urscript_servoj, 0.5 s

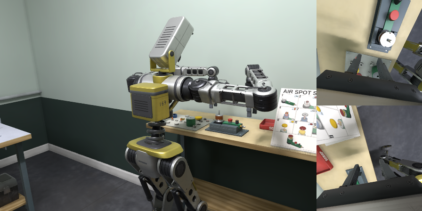R joints 119 96 -102 131 99 -104 -54, 277 -369 159, 0 0 -100, -100 -2 0, 58. L joints 97 3 -92 82 97 -90 -8, 426 -58 128, 0 0 -100, -100 -6 0, 46. Torso joints 405. Base. Camera -975 -908 536, 71 67 -23, 67 -74 -6
servoj([2.0747, 1.6723, -1.7839, 2.2935, 1.7267, -1.8192, -0.9498]) # right
rq_move(121) # right
servoj([1.6858, 0.0595, -1.6008, 1.4237, 1.6859, -1.5635, -0.1468]) # left
rq_move(149) # left
set_torso([0.405])
set_base([0.000, 0.000, 0.0000])

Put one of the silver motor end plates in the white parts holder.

servoj([2.0743, 1.6736, -1.7841, 2.2945, 1.7265, -1.8189, -0.9502]) # right
servoj([1.6696, -0.1325, -1.5887, 1.3508, 1.6717, -1.5600, -0.0270]) # left
rq_move(121) # left
set_base([0.000, 0.000, 0.0003])
